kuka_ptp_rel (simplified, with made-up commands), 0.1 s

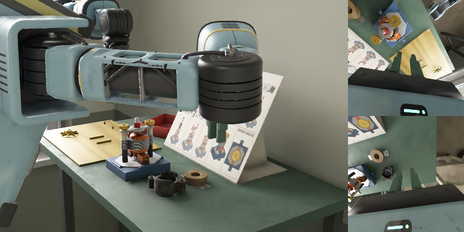R joints 117 69 -82 124 -87 95 -119, 415 -320 162, 0 0 -100, -11 -99 0, 22. L joints 128 23 -92 117 98 -87 -53, 391 45 176, 0 0 -100, -54 84 -1, 23. Torso joints 381. Base. Camera -297 -1055 500, 60 75 -28, 78 -63 0

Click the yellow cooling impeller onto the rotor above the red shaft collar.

L: PTP_REL {A1 0.01, A2 4.35, A3 0.01, A4 2.29, A5 0.17, A6 -0.54, A7 0.37}
